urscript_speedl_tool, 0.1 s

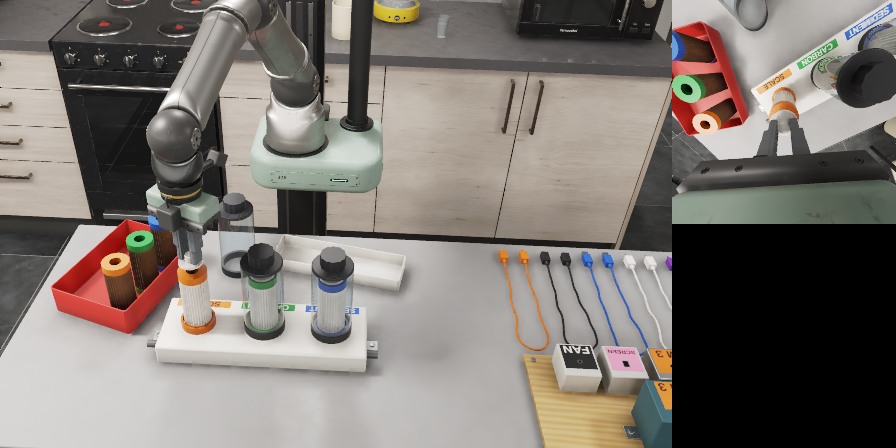R -227 711 876, 0 100 0, 88 0 -48, 16. Base. Camera 911, 1 59 81, 100 -2 0

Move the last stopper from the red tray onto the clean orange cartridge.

speedl(in_tool([-0.001, -0.005, 0.050, 0.00, 0.00, 0.00]), a=5)
rq_move(255)
set_base([0.000, 0.000, 0.00])
